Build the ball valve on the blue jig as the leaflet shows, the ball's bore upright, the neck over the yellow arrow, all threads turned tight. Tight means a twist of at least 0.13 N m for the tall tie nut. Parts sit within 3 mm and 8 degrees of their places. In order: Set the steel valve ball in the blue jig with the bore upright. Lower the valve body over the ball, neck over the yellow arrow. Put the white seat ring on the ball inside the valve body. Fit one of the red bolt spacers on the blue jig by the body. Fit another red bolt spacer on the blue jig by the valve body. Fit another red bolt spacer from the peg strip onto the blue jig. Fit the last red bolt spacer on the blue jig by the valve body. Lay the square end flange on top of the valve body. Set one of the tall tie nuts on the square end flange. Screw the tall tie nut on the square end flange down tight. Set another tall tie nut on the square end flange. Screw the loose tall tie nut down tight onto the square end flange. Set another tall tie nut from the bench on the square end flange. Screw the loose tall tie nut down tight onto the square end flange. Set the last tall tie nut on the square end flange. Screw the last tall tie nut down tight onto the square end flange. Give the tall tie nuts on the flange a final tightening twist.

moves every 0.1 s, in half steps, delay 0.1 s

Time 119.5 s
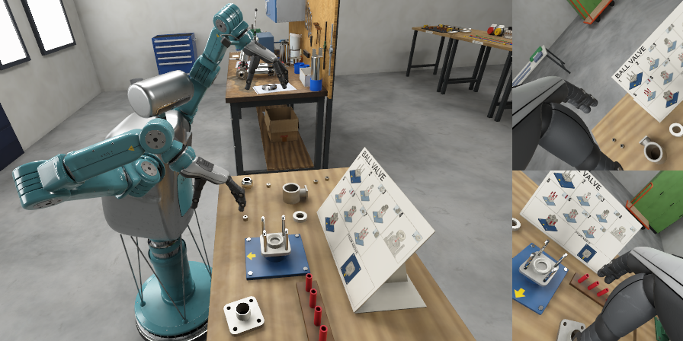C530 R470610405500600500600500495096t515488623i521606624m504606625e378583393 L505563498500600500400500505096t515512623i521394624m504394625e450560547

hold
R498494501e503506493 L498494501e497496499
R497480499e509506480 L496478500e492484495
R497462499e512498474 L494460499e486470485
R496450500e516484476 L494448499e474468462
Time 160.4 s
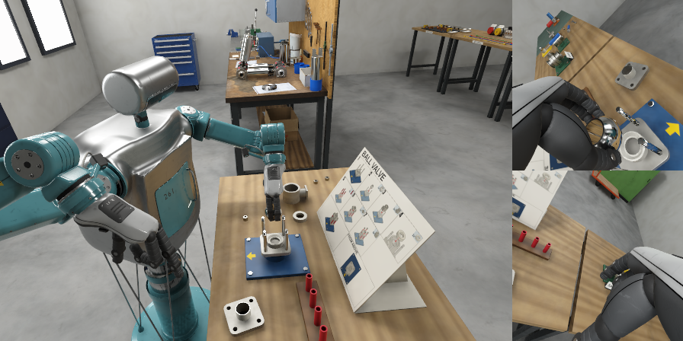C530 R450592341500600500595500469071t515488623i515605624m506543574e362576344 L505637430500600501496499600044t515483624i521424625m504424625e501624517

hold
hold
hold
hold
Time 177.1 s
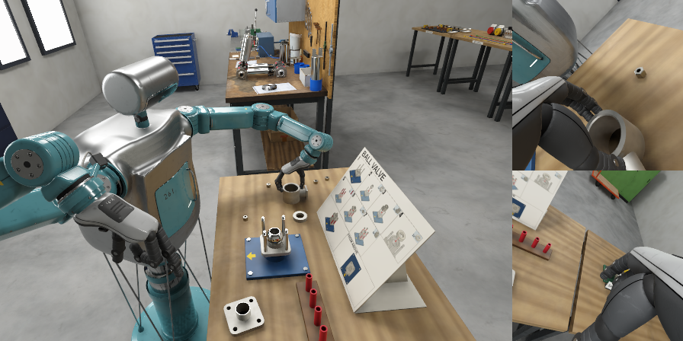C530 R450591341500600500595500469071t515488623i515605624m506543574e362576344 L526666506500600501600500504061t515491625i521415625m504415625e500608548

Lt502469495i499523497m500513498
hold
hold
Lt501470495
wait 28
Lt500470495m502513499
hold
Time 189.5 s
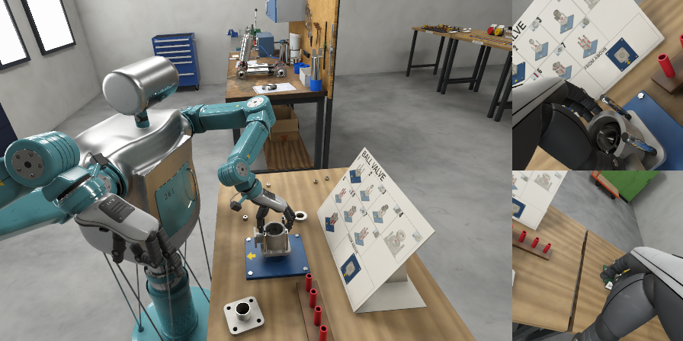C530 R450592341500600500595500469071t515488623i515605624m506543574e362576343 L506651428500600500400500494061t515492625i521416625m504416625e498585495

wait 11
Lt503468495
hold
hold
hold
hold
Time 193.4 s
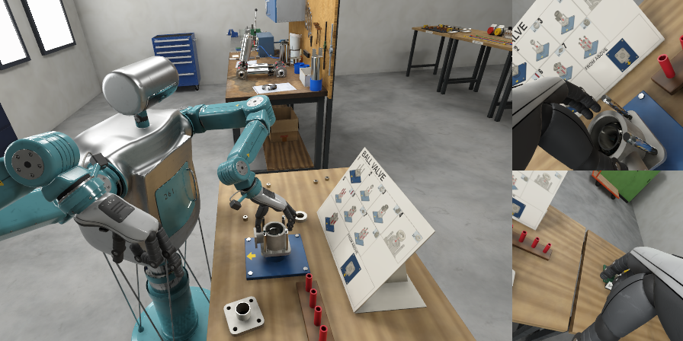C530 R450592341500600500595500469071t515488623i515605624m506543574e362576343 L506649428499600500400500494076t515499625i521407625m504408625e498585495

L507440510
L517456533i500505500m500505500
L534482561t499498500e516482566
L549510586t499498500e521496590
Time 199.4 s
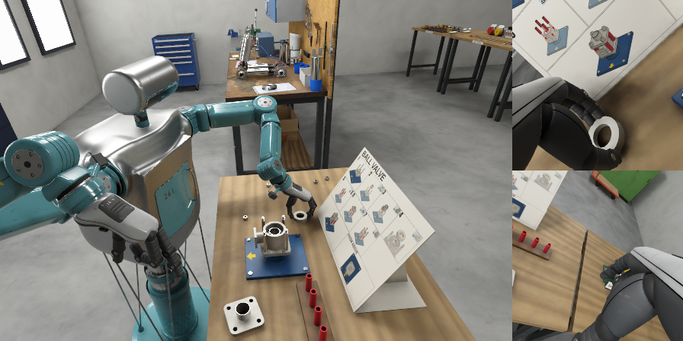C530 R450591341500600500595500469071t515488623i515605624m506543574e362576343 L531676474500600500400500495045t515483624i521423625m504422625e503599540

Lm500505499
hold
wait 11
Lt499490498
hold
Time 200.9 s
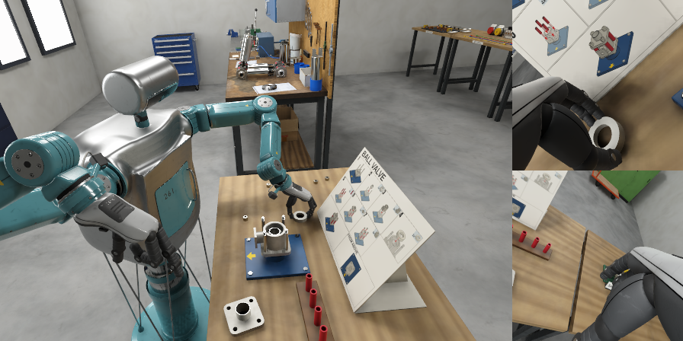C530 R450591341500600500595500469071t515488623i515605624m506543574e362576343 L531676474500600500400500495045t515484624i521424626m504423625e503599540

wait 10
Lt501489499
hold
hold
hold
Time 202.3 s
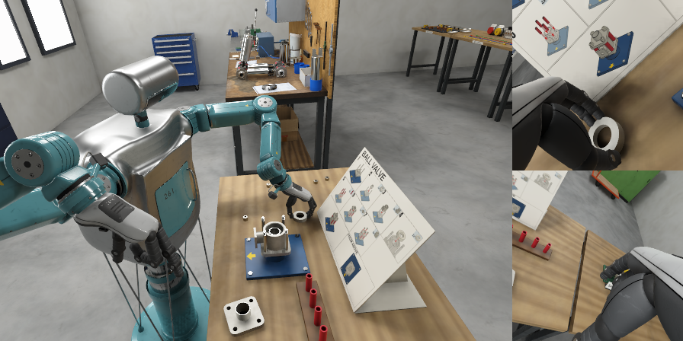C530 R450591341500600500595500469071t515488623i515605624m506543574e362576343 L531676474500600500400500495045t514484624i521424626m504423625e503599540

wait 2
L500498500
L499482498e500484500
L496462493e500472494
L487438475
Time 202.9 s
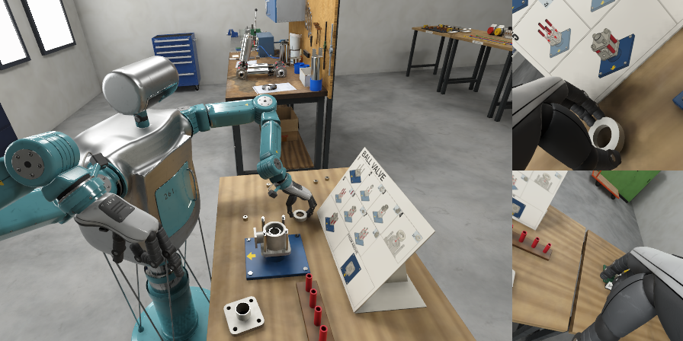C530 R450591341500600500595500469071t515488623i515605624m506543574e362576343 L531674473500600500400500494045t514484624i521424626m504423625e503598540

L478420458
L470412444
L463414435e501452444
L461418428e498450434
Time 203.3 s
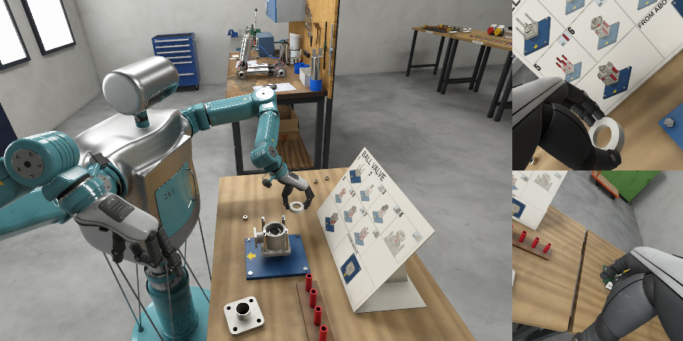C530 R450591341500600500595500469071t515488623i515605624m506543574e362576343 L527659466500600500400500495045t515484624i521424626m504423625e504590535

L460422424
L458428422
L455434419
L453444413
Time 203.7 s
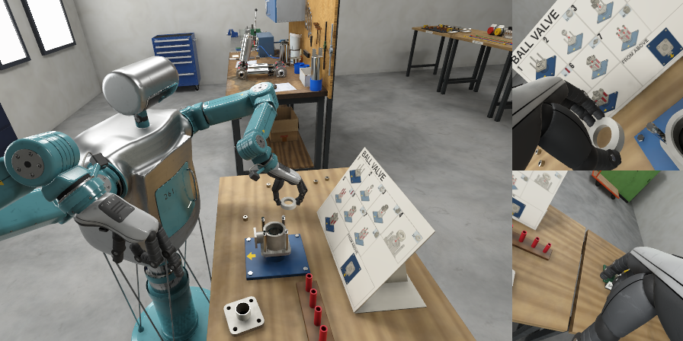C530 R450591341500600500595500469071t515488623i515605624m506543574e362576343 L518643450500600500400500494045t515484624i521424626m504423625e503581520

L453456413e475474411
L458482424
L467506443
L480526464
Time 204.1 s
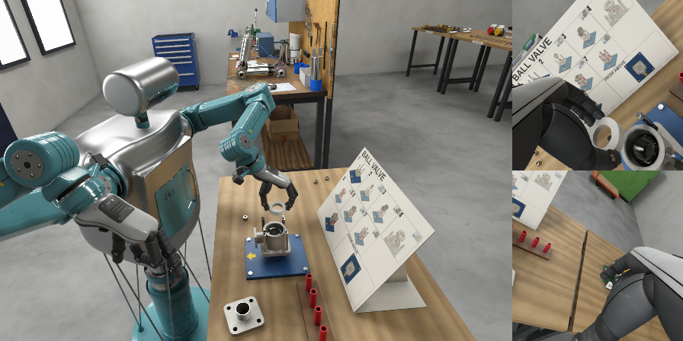C530 R450592341500600500595500469071t515488623i515605624m506543574e362576344 L509634433500600501400500494045t515484624i521424626m504423625e498576502

L491534482
L498526494
hold
hold
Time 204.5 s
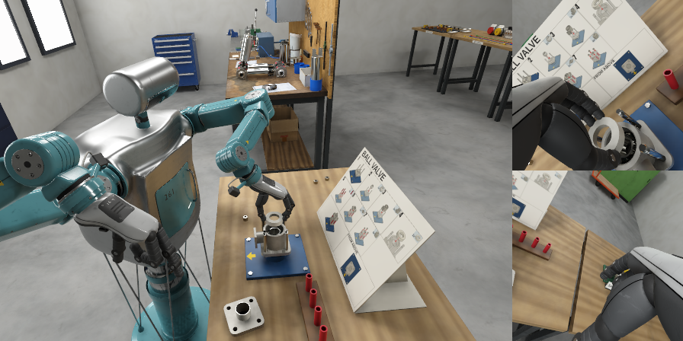C530 R450591341500600500595500469071t515488623i515605624m506543574e362576344 L506640427500600500400500494045t515484624i521424626m504423625e498579496

Lt502490499i500507498
hold
hold
hold
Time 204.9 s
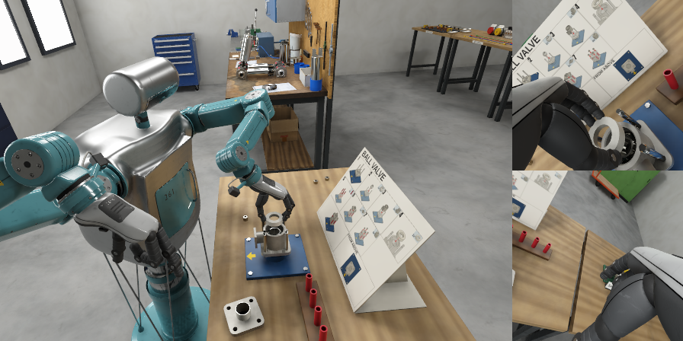C530 R450591341500600500595500469071t515488623i515605624m506543574e362576344 L506640428500600500400500495045t516484624i521424625m504424625e498580497

hold
hold
hold
hold
hold
hold
hold
Lt500489499
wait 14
Lt499489498
hold
hold
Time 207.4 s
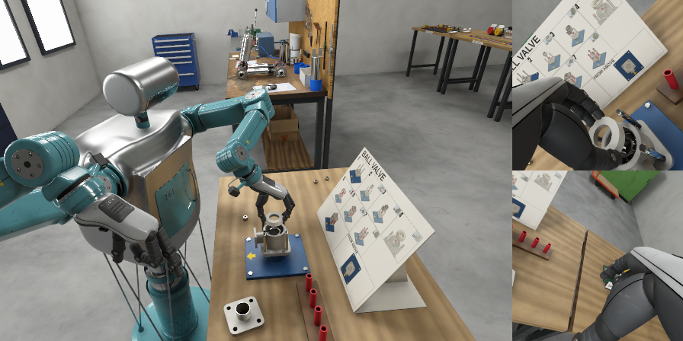C530 R450591341500600500595500469071t515488623i515605624m506543574e362576344 L506640428500600500400500495045t515484624i521424625m504424625e498580497

hold
hold
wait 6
L498512501499500498500
L498526499t502489499
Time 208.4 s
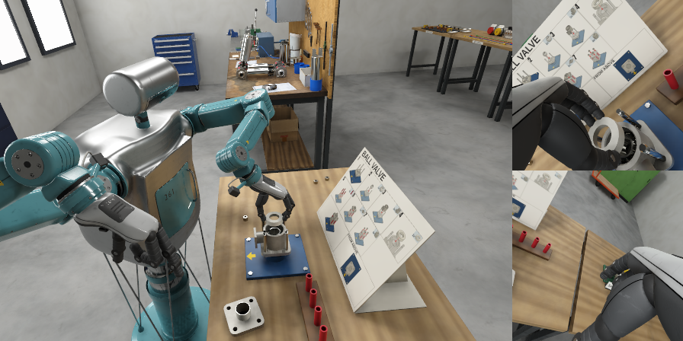C530 R450591341500600500595500469071t515488623i515605624m506543574e362576344 L506640428500600500400500495045t514484624i521424625m504424625e498580497

L498532499
L500532500
L501526502
L500520500
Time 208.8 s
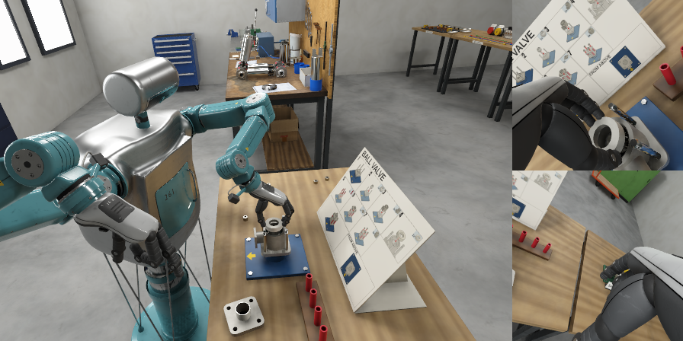C530 R450591341500600500595500469071t515488623i515605624m506543574e362576344 L506645427500600500400500495045t515484624i521424625m504424625e498583496

hold
hold
L500500500
hold
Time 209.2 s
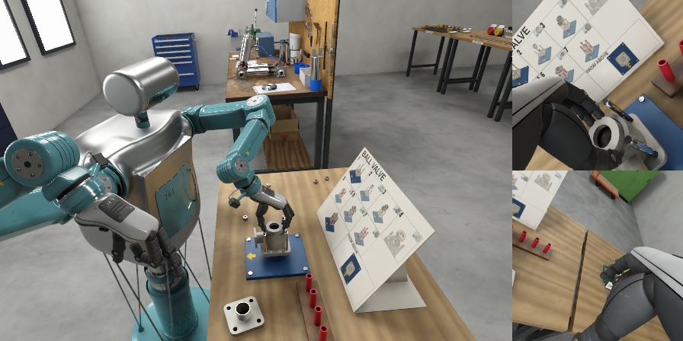C530 R450591341500600500595500469071t515488623i515605624m506543574e362576344 L506648427501600500400501495045t515484624i521424625m504424625e498584495

hold
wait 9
Lt500489499
hold
hold
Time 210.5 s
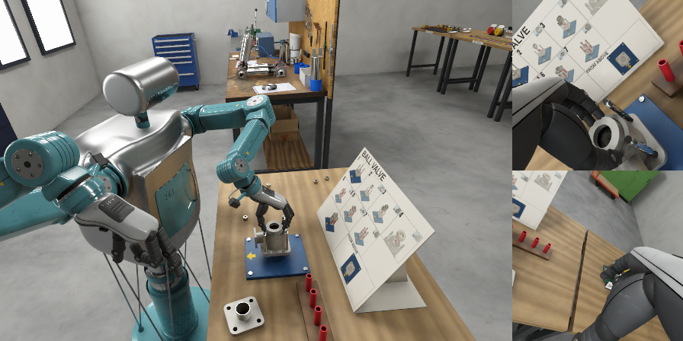C530 R450591341500600500595500469071t515488623i515605624m506543574e362576344 L506648428501600500400500495045t515484624i521424625m504424625e498584495

hold
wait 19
Lt500490499i500506500
Lt500496500i500502500m500501500
Lt500501500i500500499m500499500
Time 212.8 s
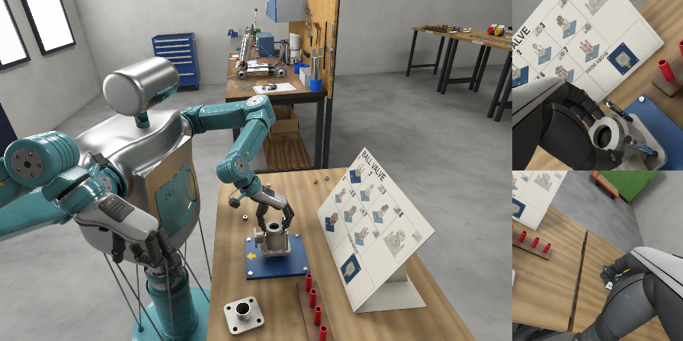C530 R450591341500600500595500469071t515488623i515605624m506543574e362576344 L506648428501600500400501495045t515484625i521424625m504424625e498584495

Lt500501500i500499500
Lt500502500i500498500m500498500
Lt500502500i500498500m500498500
Lt500504500i500496500m500496500
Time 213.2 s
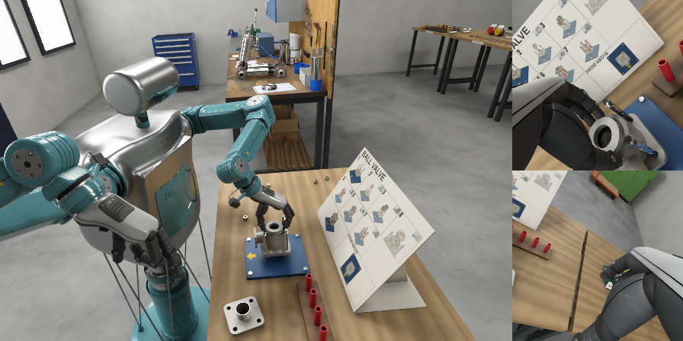C530 R450591341500600500595500469071t515488623i515605624m506543574e362576344 L506648428501600500400501495048t515486625i521423625m504422625e498584495

Li500495500m500496500
hold
hold
hold
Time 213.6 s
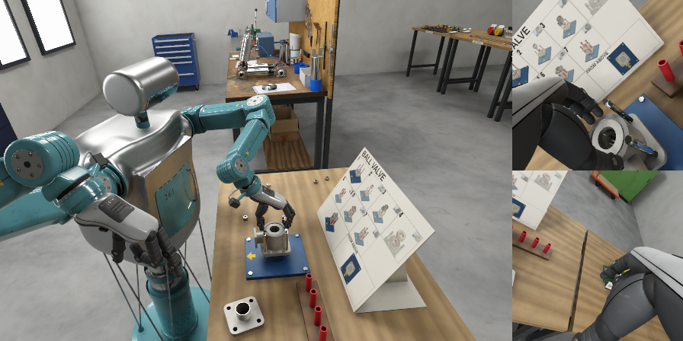C530 R450591341500600500595500469071t515488623i515605624m506543574e362576344 L506648427501600500400501495057t515490625i521417625m504418625e498584495

L500488500e496484499
L500474500e494476502
L500464500e498480507
L500462500e497482505
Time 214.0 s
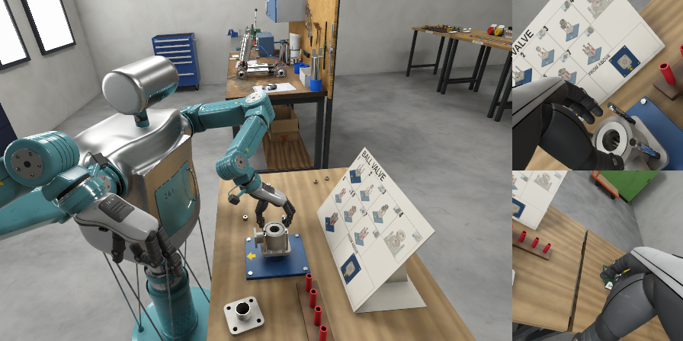C530 R450591341500600500595500469071t515488623i515605624m506543574e362576343 L506644427501600500400501495058t515490625i521417625m504417625e498582496

L500472500
hold
hold
hold
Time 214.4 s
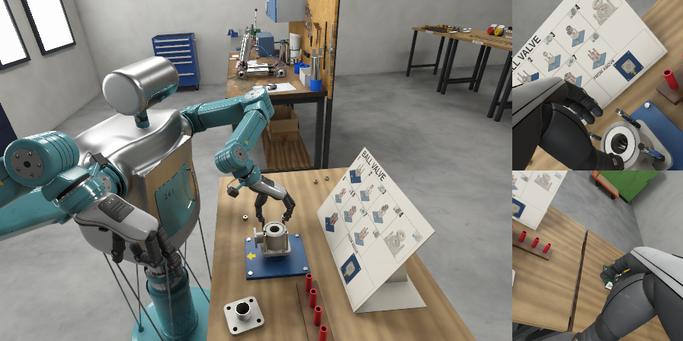C530 R450591341500600500595500469071t515488623i515605624m506543574e362576343 L506640428501600500400501495058t515490625i521417625m504417625e497579496

hold
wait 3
Li500499501
Lt501504500i499494501m500508497
Lt501512501i497487501m501523485
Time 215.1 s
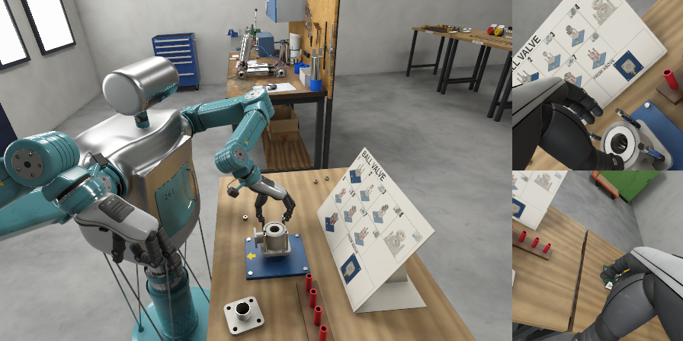C530 R450591341500600500595500469071t515488623i515605624m506543574e362576343 L506640427500600500400500495058t515490625i521416626m504418625e497579496

Lt500518499i495483499m502536464
Lt500517498i495484498m502528457
Lt500511498m501514471
Lm501504488
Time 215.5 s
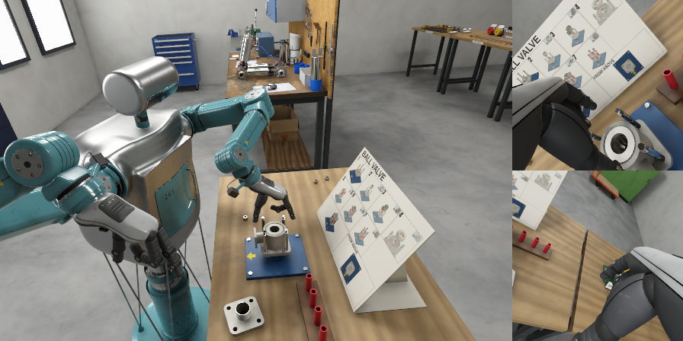C530 R450591341500600500595500469071t515488623i515605624m506543574e362576343 L506640427501600500400500495069t515509624i516396624m506455584e497579496

Lm500501494
Lm500500495
hold
hold
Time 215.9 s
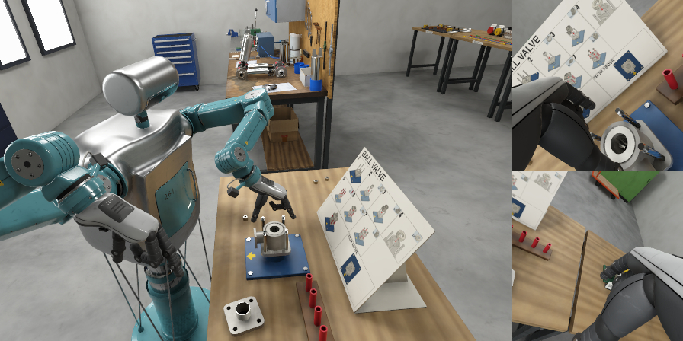C530 R450591341500600500595500469071t515488623i515605624m506543574e362576343 L506640427501600500400501495071t515512623i515396624m506456575e497579496

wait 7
R499502498
R501510496504504501500
R502522491508510500500e502522491
R503534489513514501500e506536486
R507544490515516500500e514546482
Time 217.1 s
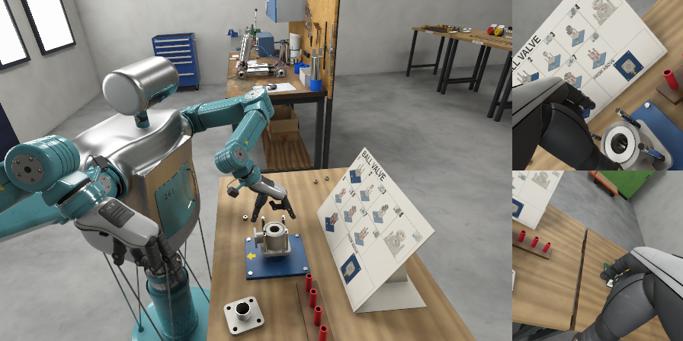C530 R450594340500600503594501466071t515488623i515605624m506543574e363578343 L506640428501600500400500495071t515512623i515396624m506456574e497579496

R515552494517518501500e523552479
R525556501518518503500e535558476
R534560511516518506500e547556475
R545558521512516507500
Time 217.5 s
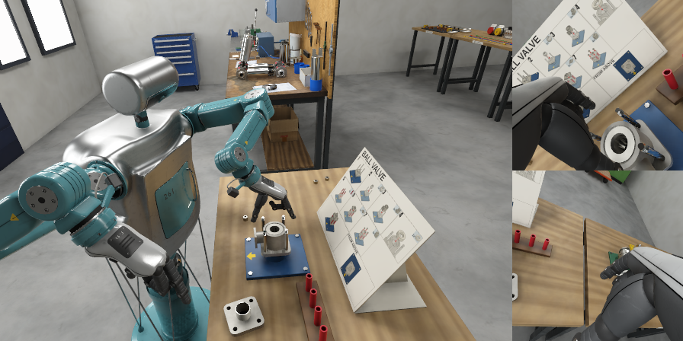C530 R453604340500599515589507455071t515488623i515605624m506543574e367589338 L506640427501600500400501495071t515512623i515396624m506456574e497579496

R556552530508514508500
R563544541504514507500
R565532546497512505500e590530489
R563520549491510505500e574480496
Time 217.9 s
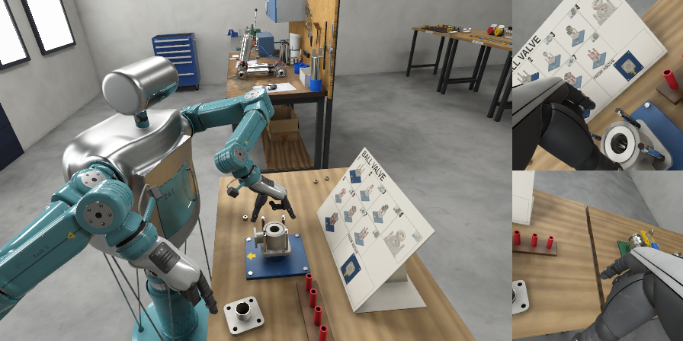C530 R462614345497597522584514447071t515488623i515605624m506543574e384601334 L506640427501600500400501495071t515512623i515396624m506456574e497579496

R560508550486510502500e568466500
R553500548484510500500e574474504
R546496539481510499500e566476507
R538492531482508497500e555472510
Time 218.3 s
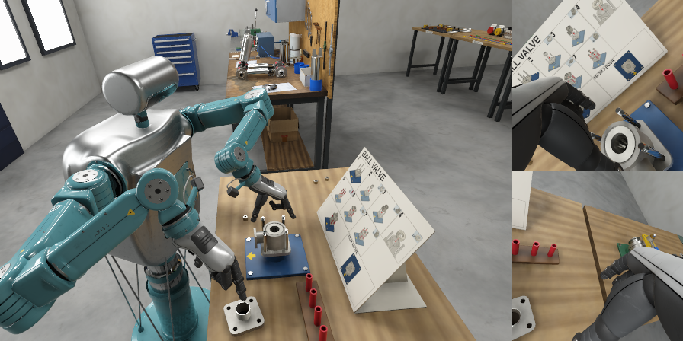C530 R477618356496599514578512439071t515488623i515605624m506543574e400597334 L506640428501600500400501495071t515512623i515396624m506456574e497579496

R530490525484506494500e540472510
R520490519486504496500e529476508
R511494511491504496500
R505498505496502499500
